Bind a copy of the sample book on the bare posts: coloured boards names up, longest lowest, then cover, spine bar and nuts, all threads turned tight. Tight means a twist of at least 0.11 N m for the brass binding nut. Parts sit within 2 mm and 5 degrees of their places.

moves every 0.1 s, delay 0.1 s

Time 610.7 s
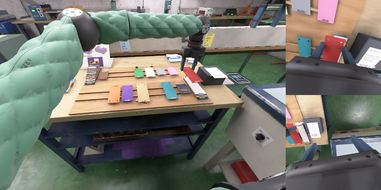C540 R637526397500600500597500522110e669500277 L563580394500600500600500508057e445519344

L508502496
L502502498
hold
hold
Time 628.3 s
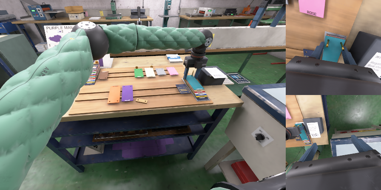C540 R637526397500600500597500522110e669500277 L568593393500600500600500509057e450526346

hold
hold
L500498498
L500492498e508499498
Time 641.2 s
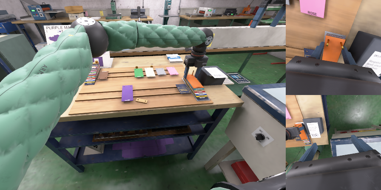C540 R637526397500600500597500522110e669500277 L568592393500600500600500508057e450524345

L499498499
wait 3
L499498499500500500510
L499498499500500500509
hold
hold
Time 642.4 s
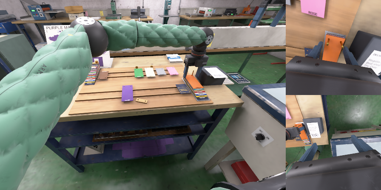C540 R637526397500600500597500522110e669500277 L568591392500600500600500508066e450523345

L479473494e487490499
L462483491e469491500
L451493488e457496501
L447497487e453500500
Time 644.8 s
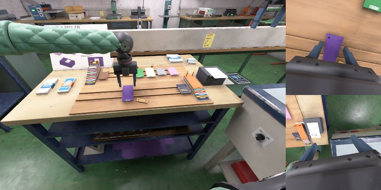C540 R638526397500600500597500522110e670500278 L475591372500600500600500508066e359520323

hold
L499504499
L499510498
L499512498
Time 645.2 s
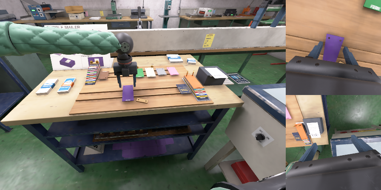C540 R637526397500600500597500522110e670500278 L475592372500600500600500508066e359520323

L499509499
L499505499
hold
hold
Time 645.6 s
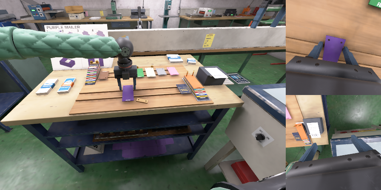C540 R637526397500600500597500522110e670500278 L475596372500600500600500508066e359523323

L500499499500499500488
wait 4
L499499499500500500496
hold
hold
L500492499e504496502
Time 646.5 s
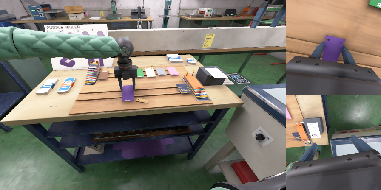C540 R637526397500600500597500522110e670500278 L475596372500600500600500509057e359523323

L502484499
L511473501
L521468504
L533470507e532487516
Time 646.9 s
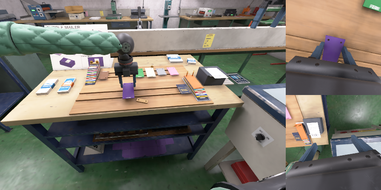C540 R638526397500600500597500522110e670500278 L477590373500600500600500509057e361519324

L541477509e541489520
L547485510e546494523
L548491510e548499523
L549495510e549502522
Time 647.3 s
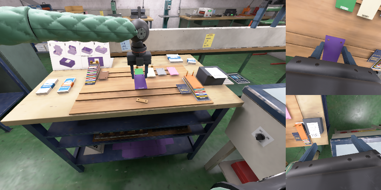C540 R637526397500600500597500522110e670500278 L494580377500600499600500509057e377513331

L550497510e551504521
L549498510e551505519
L550499510e553507518
L549499510e552507515
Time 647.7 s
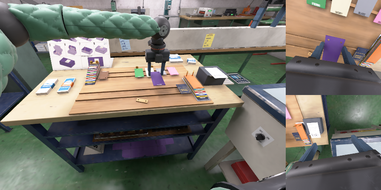C540 R637526397500600500597500522110e669500277 L513579381500600499600500509057e397513338

L549499510e554507513
L549499510e555508511
L550499510e556510509
L549498511e558511507
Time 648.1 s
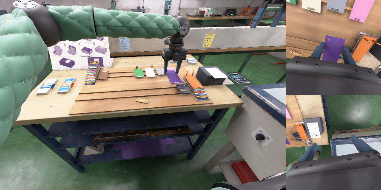C540 R637526397500600500597500522110e669500277 L535579385500600499600501509057e419514343

L548498511e557510504
L545499509e555511502
L540499508e551512500
L528501506e538511499
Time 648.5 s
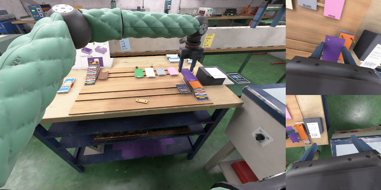C540 R637526397500600500597500522110e669500277 L556580390500600499600500509057e441517344

L517502503
L507502501
L501501500
L500500499
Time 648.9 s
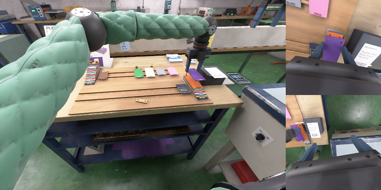C540 R636526397500600500597500522110e668499277 L568581392500600500600500509057e450518343

hold
hold
hold
L498500499501501500500
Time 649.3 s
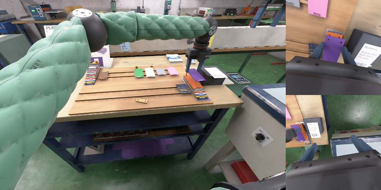C540 R637526397500600500597500522110e669500277 L568581392500600500600500509057e451519344

L498503499
L499505499
L499507498
L499512498
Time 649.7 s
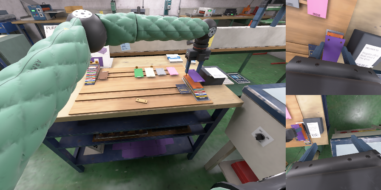C540 R637526397500600500597500522110e669500277 L568583393500600500600500508057e450520344

L499516499
L500515499
L500511499
hold
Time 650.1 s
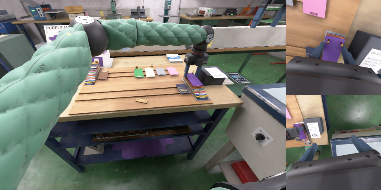C540 R637526397500600500597500522110e669500277 L568590392500600500600500508057e450523345

L499500498
hold
L499498499
hold
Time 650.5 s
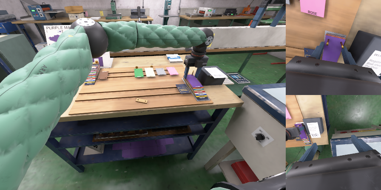C540 R637526397500600500597500522110e669500277 L568591392500600500600500508057e450524345

hold
L499498499500500500510
L499498499500500500509
hold
hold
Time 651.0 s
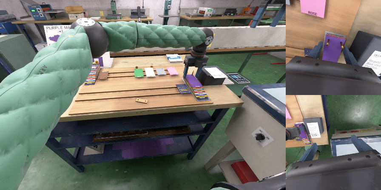C540 R637526397500600500597500522110e669500277 L568591393500600500600500508066e450524345

L499494498
L499487498e508497498
L496479500
L491472503
L480474510
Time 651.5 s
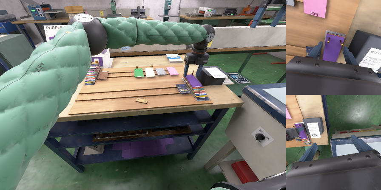C540 R637526397500600500597500522110e669500277 L567587393500600500600500508066e450521344

L467485517
L456495522e476504503
L453498524e476505503
L452497525e475506502
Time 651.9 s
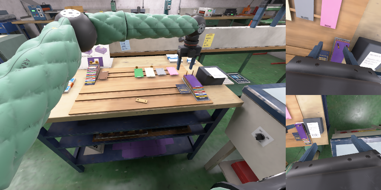C540 R636526397500600500597500522110e669499278 L557580398500600500600500508066e440519345

L453499523e477508502
L453498523e477508501
L452498524e478509501
L453499524e480511501
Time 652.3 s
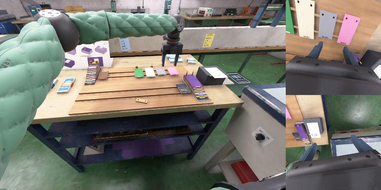C540 R637526397500600500597500522110e669500277 L537580410500600500600500508066e425519345

L452501524e482510501
L456507522e485512501
L462516519e488517502
L473520512e493519503
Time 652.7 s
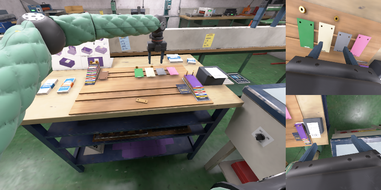C540 R637526397500600500597500522110e669500277 L515582422500600500600500508066e414522344

L487517505e501516504
L496512501e507512504
L499507499
L499502499
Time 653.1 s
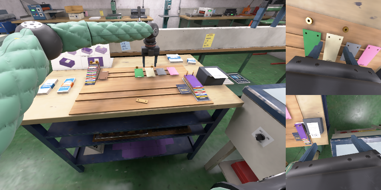C540 R637526397500600500597500522110e670500277 L508590426500600500600500508066e410526344

hold
hold
hold
hold
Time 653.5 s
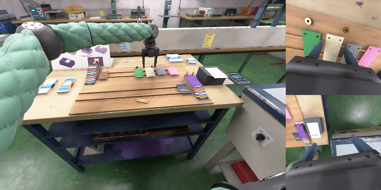C540 R637526397500600500597500522110e669500277 L508591426500600500600500508066e410527345

L499504498
L499510498
L499512499
L499509499
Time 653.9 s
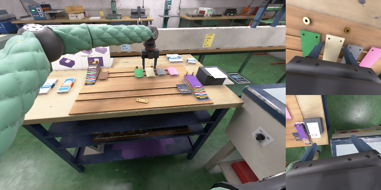C540 R637526397500600500597500522110e669500277 L507594426500600500600500508066e409528345

L499504498
hold
hold
L499499499500499500488
hold
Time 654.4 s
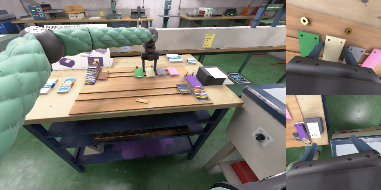C540 R637526397500600500597500522110e669500277 L507596426500600500600500508066e409530345

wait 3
L499499499500500500496
hold
hold
L500491498
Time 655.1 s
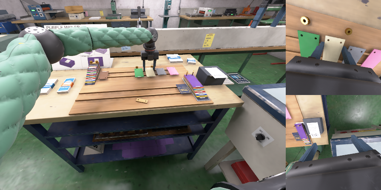C540 R637526397500600500597500522110e669500277 L507596426500600500600500509057e409530345

L503482497
L512471492e515489500
L523465486e524484501
L534468480e528487501
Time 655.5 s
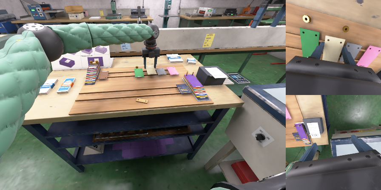C540 R637526397500600500597500522110e670500277 L510590425500600500600500509057e411526344

L542478476e533494503
L546487475e536497503
L548493473e538500503
L548496472e539502503
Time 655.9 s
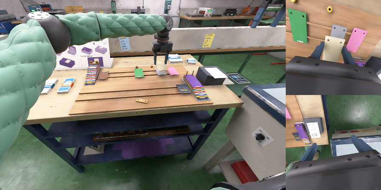C540 R637526397500600500597500522110e669500277 L527580415500600500600500509057e421520345

L548497472e540503502
L549498472e543505502
L548499473e542505500
L546499474500501499500e542504499
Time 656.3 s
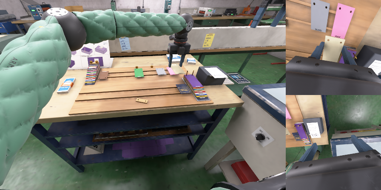C540 R637526397500600500597500522110e669500277 L548579404500600500600500509057e435518345

L541499476
L529500482
L518502488
L509502493
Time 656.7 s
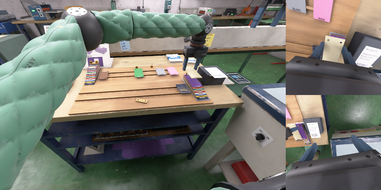C540 R637526397500600500597500522110e668499277 L565580394500600500600500508057e448518344

L503502496
hold
hold
hold
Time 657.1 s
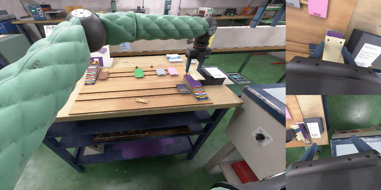C540 R636526397500600500597500522110e669499277 L568581392500600500600500508057e450519344

L500501499
L499503499500501500500
L499504499
L499505499
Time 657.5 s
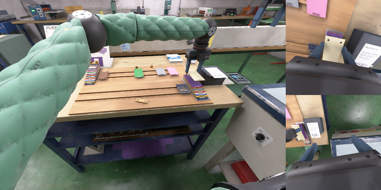C540 R637526397500600500597500522110e669500277 L568582392500600500600500508057e450520344

L499511499
L499515499
L499515499e510511502
L500510499e509509501
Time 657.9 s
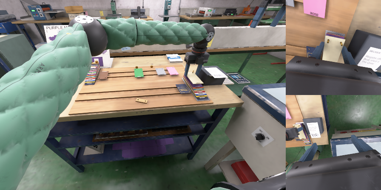C540 R637526397500600500597500522110e669500277 L568587393500600500600500508057e450523345

L500504498
hold
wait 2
L499498499500500500510
L499498499500500500509
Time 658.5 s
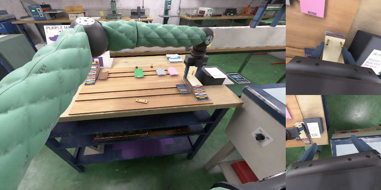C540 R637526397500600500597500522110e669500277 L568591392500600500600500507057e450524345

hold
hold
L499494499
L499487499
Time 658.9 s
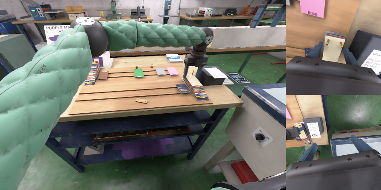C540 R637526397500600500597500522110e669500277 L568591393500600500600500507066e450524345

L495479500
L487473503
L475476508e489492499
L461487513
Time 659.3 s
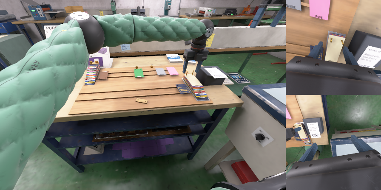C540 R636526397500600500597500522110e669500277 L564582394500600500600500507066e448520344

L451495517
L448499518
L448499518e469504501
L449498517
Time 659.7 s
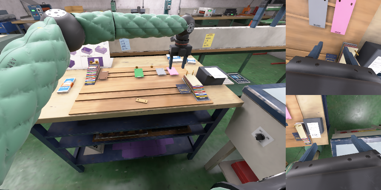C540 R637526397500600500597500522110e669499277 L544580402501600500600499507066e432519345

L449497518
L448498518
L447498519500499500500e472506498
L448498518e473504496
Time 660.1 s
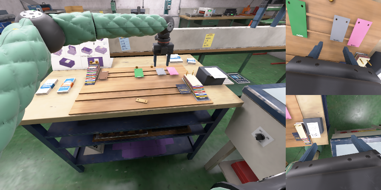C540 R637526397500600500597500522110e669500277 L522580411501600500600499508066e415520344

L448499518e476506497
L448501518e477509497
L451506517
L457515514
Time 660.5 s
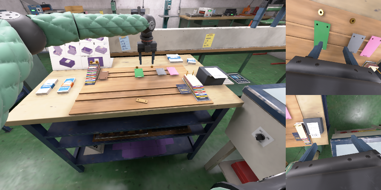C540 R637526397500600500597500522110e669500277 L502580418501600500600499508066e401520341

L469520510500499501500
L484519505
L495512501
L498507499
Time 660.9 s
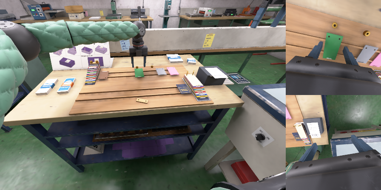C540 R637526397500600500597500522110e670500277 L489589423500600500600500509066e393525340

hold
L499500499e508502503
L499499499
hold
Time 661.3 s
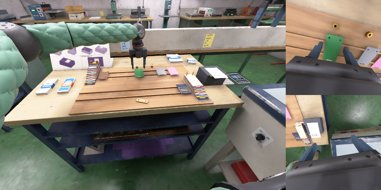C540 R637526397500600500597500522110e670500277 L489591424500600500600500509066e393526340

hold
L499504499
L499510499
L499512498
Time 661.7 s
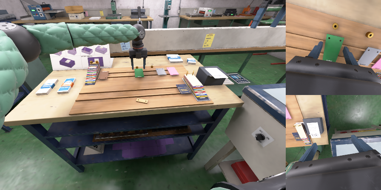C540 R637526397500600500597500522110e670500277 L489593424500600500600500509066e393526340

L500508499
L500504499
hold
L499499498
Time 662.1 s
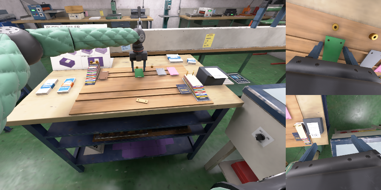C540 R637526397500600500597500522110e670500277 L489596424500600500600500509066e393529341

L499499498500500500488
hold
hold
L499499499
hold
L499499499500500500496
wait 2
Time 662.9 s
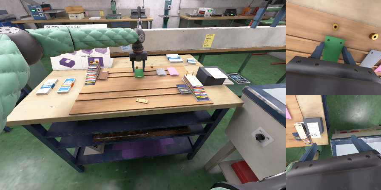C540 R637526397500600500597500522110e670500277 L489596424500600500600500509057e392529341

L500492499
L502484498
L510473494e514490502
L520467491e520487503
L532469487e527488505
